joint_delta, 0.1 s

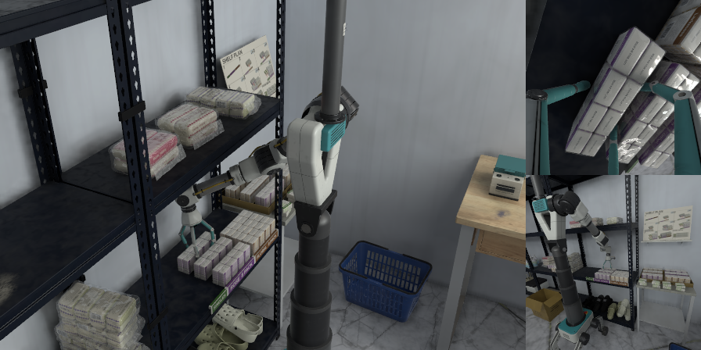R joints 42 11 -65 49 52 -78 -146, 549 -134 705, -19 0 -98, -98 0 19, 86, tips 0 -54 200, 41 24 199, -41 24 199. Torso joints 532. Base. Camera -553 1399 2117, 41 -77 -49, -88 -47 0

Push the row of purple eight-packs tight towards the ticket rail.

R496538515597496447536499t500500500i501500500m499500500 B500500500
